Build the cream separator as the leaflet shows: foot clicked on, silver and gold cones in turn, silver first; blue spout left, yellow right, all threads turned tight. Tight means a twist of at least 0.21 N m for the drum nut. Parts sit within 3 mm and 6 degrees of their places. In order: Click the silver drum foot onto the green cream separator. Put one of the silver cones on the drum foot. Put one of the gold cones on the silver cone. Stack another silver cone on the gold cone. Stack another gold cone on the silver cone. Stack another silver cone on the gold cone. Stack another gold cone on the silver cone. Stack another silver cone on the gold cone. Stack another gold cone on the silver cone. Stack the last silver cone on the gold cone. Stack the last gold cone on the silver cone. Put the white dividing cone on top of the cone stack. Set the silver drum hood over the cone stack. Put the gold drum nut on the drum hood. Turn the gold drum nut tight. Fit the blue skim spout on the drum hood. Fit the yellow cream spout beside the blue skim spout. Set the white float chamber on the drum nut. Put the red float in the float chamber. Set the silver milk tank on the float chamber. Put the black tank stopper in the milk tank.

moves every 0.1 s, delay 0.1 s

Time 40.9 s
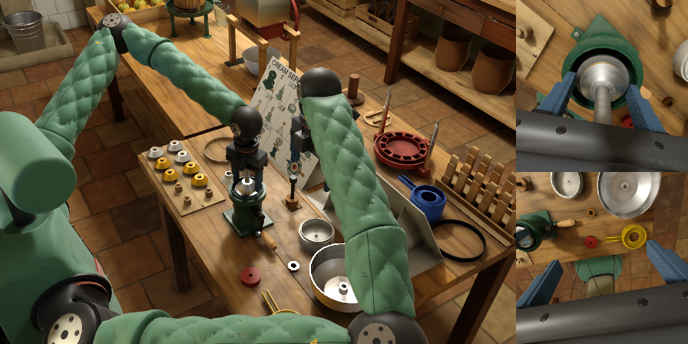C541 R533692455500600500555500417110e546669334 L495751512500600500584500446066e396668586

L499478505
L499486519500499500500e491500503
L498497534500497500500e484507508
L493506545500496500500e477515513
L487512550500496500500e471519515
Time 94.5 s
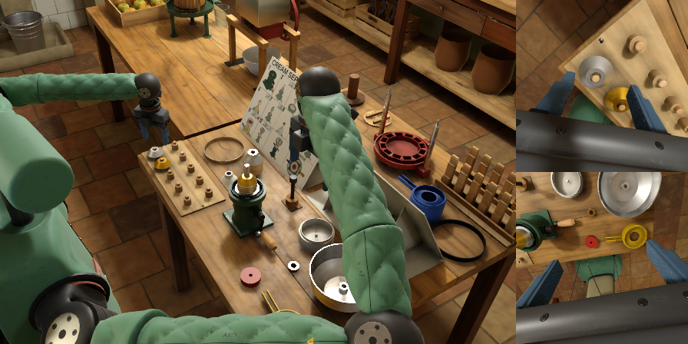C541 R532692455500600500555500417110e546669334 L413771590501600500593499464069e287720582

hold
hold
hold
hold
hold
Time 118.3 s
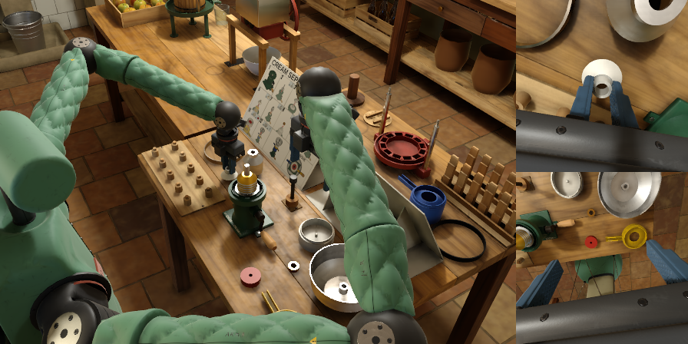C541 R533692455500600500555500417110e546669334 L479775559500600500570500429022e362693599

L504446490e507479495
L507447486e513480494
L510447482e517478493
L512451476e522478492
L513453470e525477491
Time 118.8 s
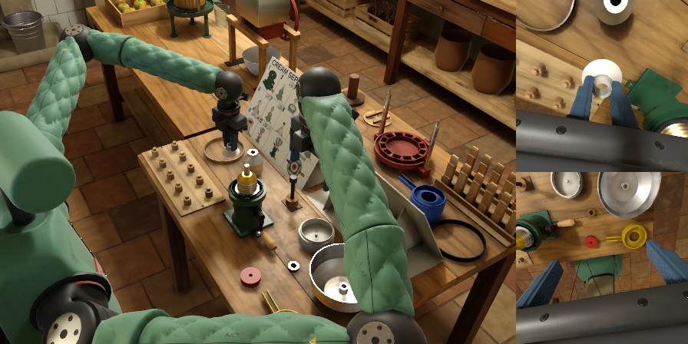C541 R533692455500600500555500417110e546669334 L482747553500600500570500429022e363681596

L514460465e529478490
L515464459e533477488
L515471454e536479487
L514478452e537481485
L512486451e536484485
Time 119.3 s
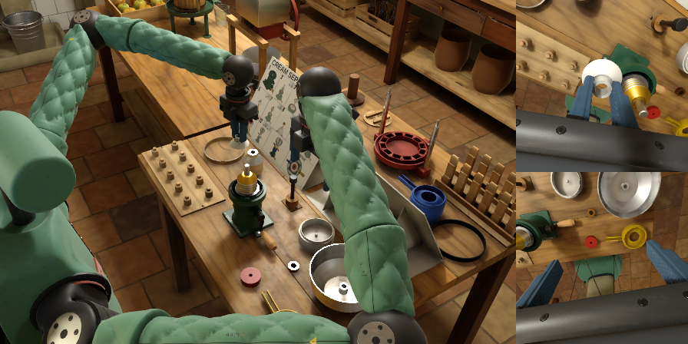C541 R533692455500600500555500417110e546669334 L490726533500600500570500429022e377667590

L510493452e536488486
L507500464e528494490
L503505478
L500504491
hold
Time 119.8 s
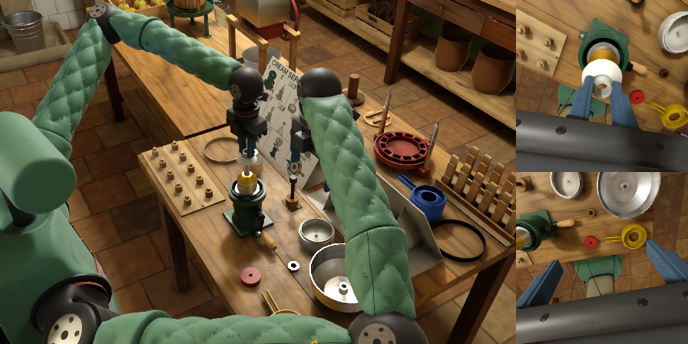C541 R533692455500600500555500417110e546669334 L495724512500600500570501429022e391660583

hold
hold
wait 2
L498499500
hold
hold
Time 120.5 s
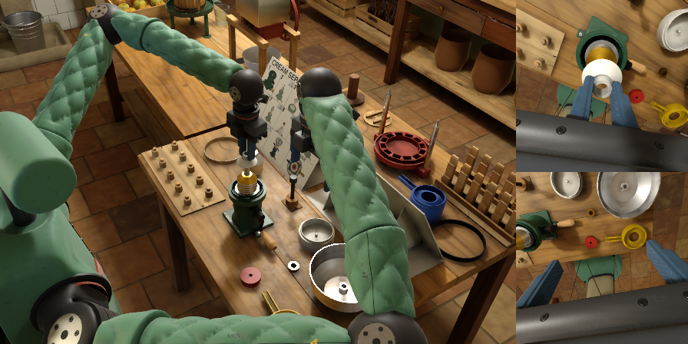C541 R533692455500600500555500417110e546669334 L495724511500600500570500429022e392660583

hold
L499505501
L499512501
L499517500
L498519500
L498521500
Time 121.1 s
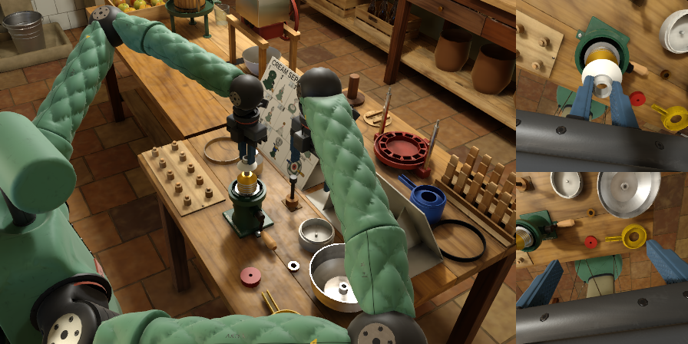C541 R533692455500600500555500417110e546669334 L495729512500600500570500429022e393663584

L499520500500500499500e507509502
L499516500
L499509500
L499504500
hold
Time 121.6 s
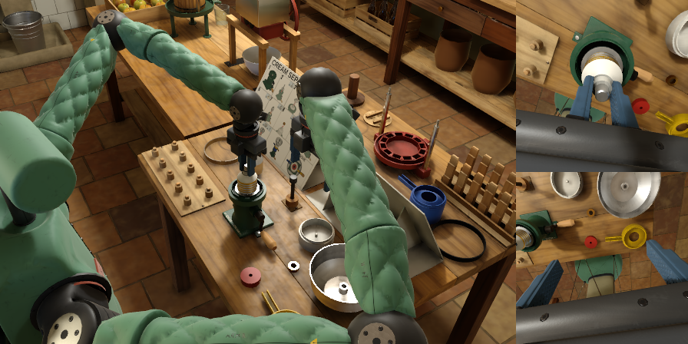C541 R533692455500600500555500417110e546669334 L495739512500600500570500429022e394666586

hold
L499499500
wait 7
L499499500500500500517
hold
hold
hold
hold
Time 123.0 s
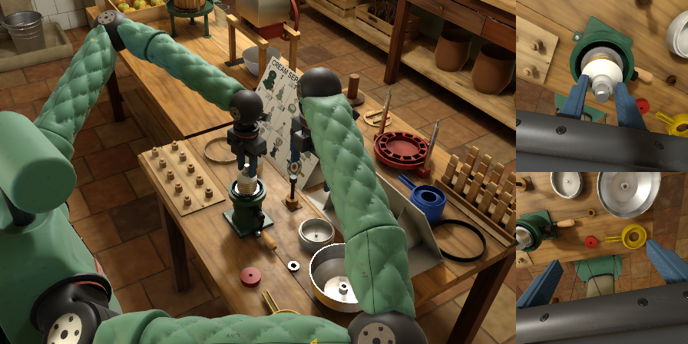C541 R533692455500600500555500417110e546669334 L495739512500600500570500429040e394666586

hold
L498497500
L498491500
L499484500
L499478500
L499476504
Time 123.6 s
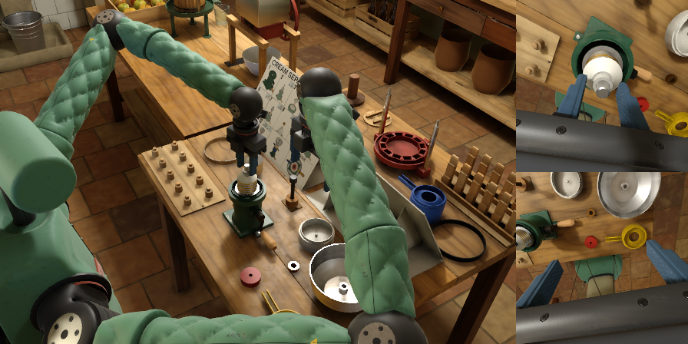C541 R533692455500600500555500417110e546669334 L495736512500600500570500429040e393665585

L500480515
L501489528e490504505
L501497540e486509508
L501503548e485514510
L501508549e486517510
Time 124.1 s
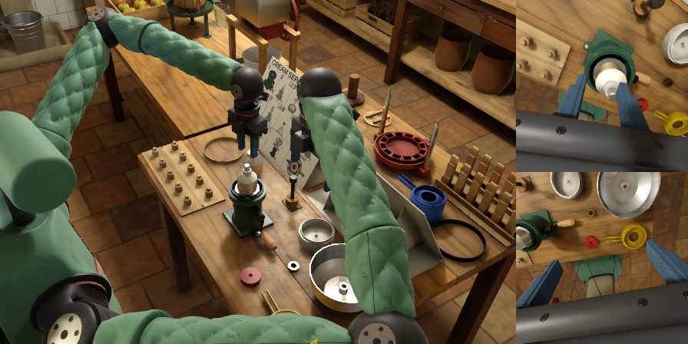C541 R533692455500600500555500417110e546669334 L496728523500600500570500429040e387665587

L502510551e488519510
L502514549e491519509
L502517546501500500540e493517508
L501521544501500500540e495518507
L501525541500500500540e497520507
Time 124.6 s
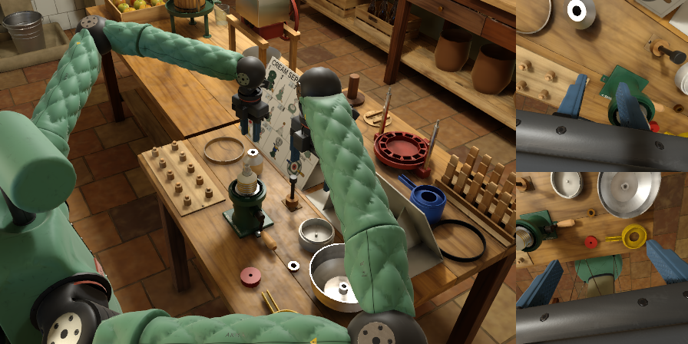C541 R533692455500600500555500417110e546669334 L497736550500600499570500429040e378674592

L501530539500500500538e499519506
L502534533
L502537525
L500537516
L500529509
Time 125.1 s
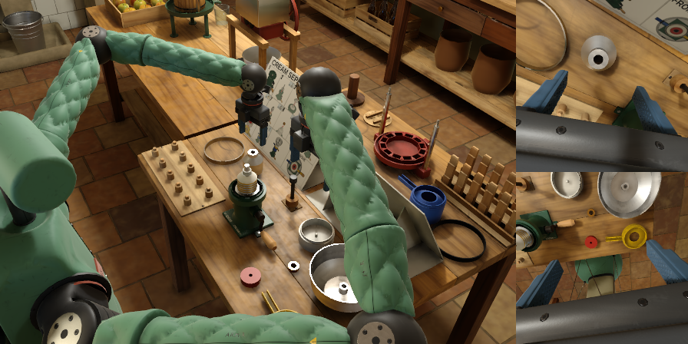C541 R533692455500600500555500417110e546669334 L498754570500600499570500429086e375684596

L500518503e507507501
L499507499
L499500498
hold
hold
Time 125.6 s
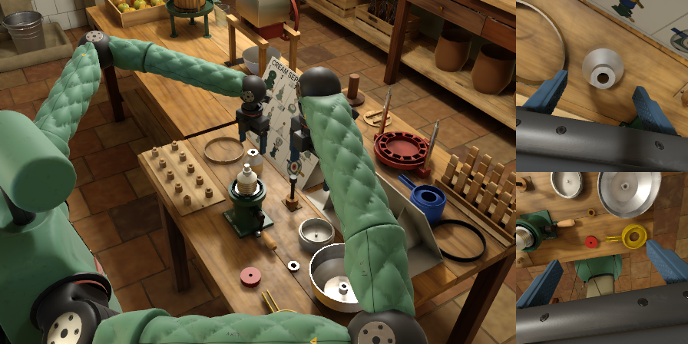C541 R533692455500600500555500417110e546669334 L498763572500600500570500429086e375687597

hold
hold
L500498499
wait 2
L499499499
L499504498
L500511498
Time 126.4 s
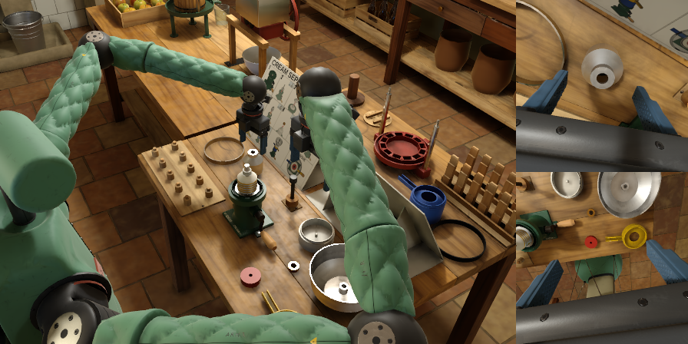C541 R533692455500600500555500417110e546669334 L498763572500600500570500429086e375687597

L500521499
L500529499
L499530499e510513501
L499525500501500499500
L499517499
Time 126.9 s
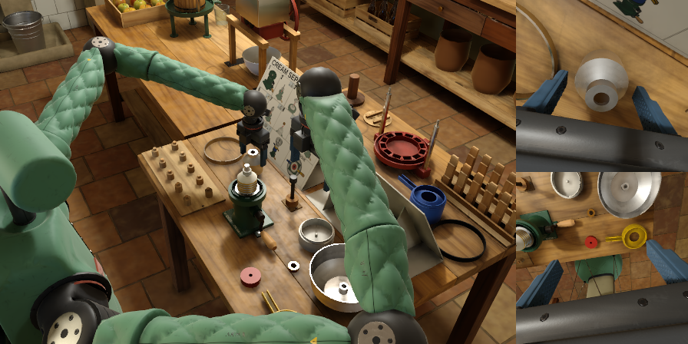C541 R533692455500600500555500417110e546669334 L499777572500600500570500429086e377692598

L499508499
L500501499
hold
L500499499500499500460
L499499500500499500460
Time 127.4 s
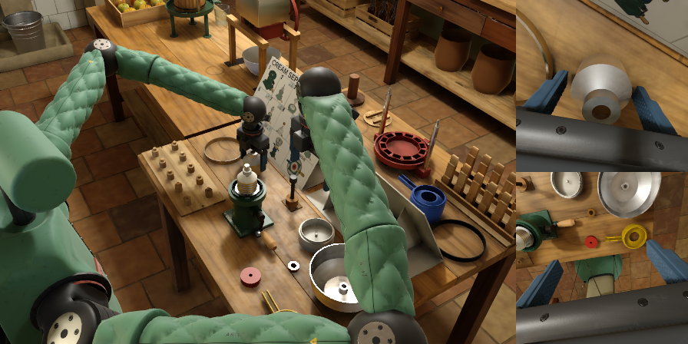C541 R533692455500600500555500417110e546669334 L499781572500600500570500429086e378694598

L499498500500500500460
L499498499500500500460
L500497499500500500490
L500490499500500500490
L499481499500500500490
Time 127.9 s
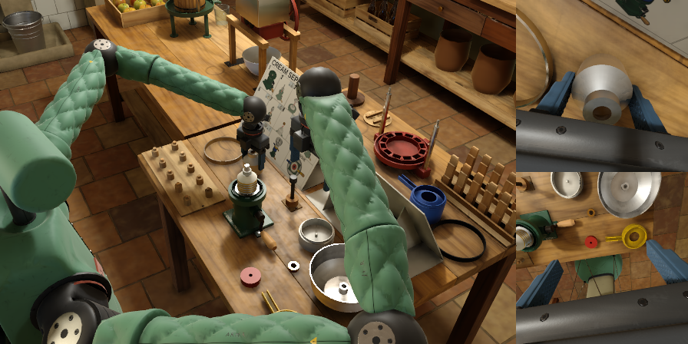C541 R533692455500600500555500417110e546669334 L499781572500600500571500429068e378694598

L499467498e503488497
L499455496e502483496
L499448492e501482496
L499447488e503481495
L499449482e506481494
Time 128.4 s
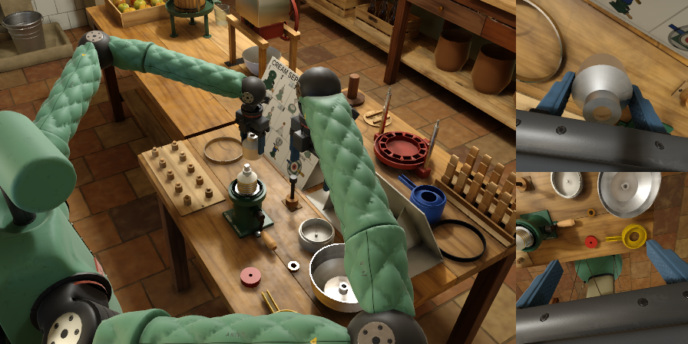C541 R533692455500600500555500417110e546669334 L498760570501600500571500429068e375687597

L498452476e507483494
L498455471e509483494
L498459467e511482493
L497462462e513482492
L497466458e515483491
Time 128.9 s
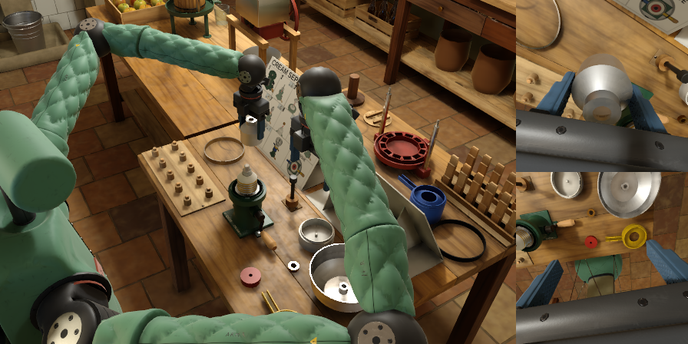C541 R533692455500600500555500417110e546669334 L498736555500600500571500429068e376676593

L497470455e517483490
L497475454e519484490
L496478450e521484489
L496484450e522486489
L496489450e523488489
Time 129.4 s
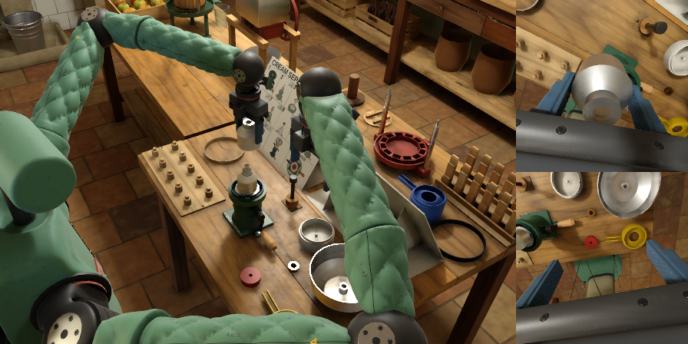C541 R533692455500600500555500417110e546669334 L496723530500600501571500429068e383665588

L497493454e524490489
L498498466e520495492
L498502480e514500496
L498503491e509502499
L498500498
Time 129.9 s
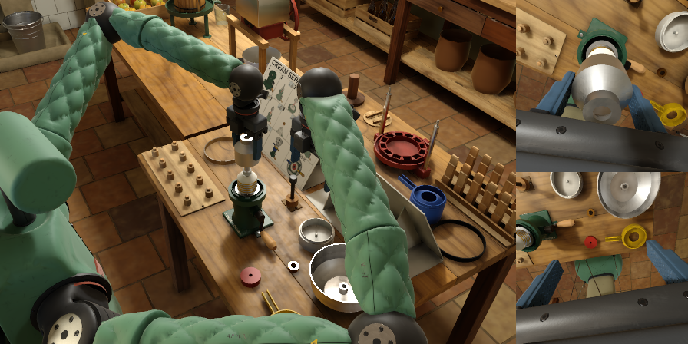C541 R533692455500600500555500417110e546669334 L495722511500600500571500429068e391659583

hold
hold
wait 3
L498499501
hold
hold
